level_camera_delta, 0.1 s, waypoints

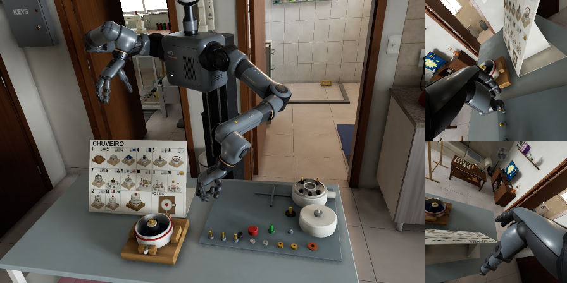R -410 426 1217, 0 100 0, -67 0 -75, 96, tips 17 -13 122, 29 106 123, 6 107 125, -18 107 121. L -67 726 928, 3 100 -1, 100 -3 9, 15, tips 16 -31 124, 25 -62 125, 6 -62 125, -13 -40 66. Camera 1717, -4 48 88, 100 8 0

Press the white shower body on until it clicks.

R500499500500500500500 L531501511501502500501t500500499i500500500m500500500r500500499
